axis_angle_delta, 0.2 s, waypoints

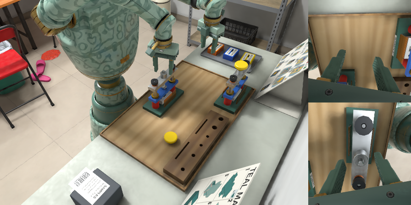R 389 -21 192, 0 0 -100, -96 -29 0, 52. L 457 224 190, 0 0 -100, 97 -24 0, 50. Base. Camera 870 -676 822, -45 54 -71, 79 61 -4

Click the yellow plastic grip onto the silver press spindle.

right position: 1.0 -1.1 1.9; rotation: -0.03 0.01 1.00 9.0
left position: 0.0 0.0 0.0
base: 0.0 0.0 0.0
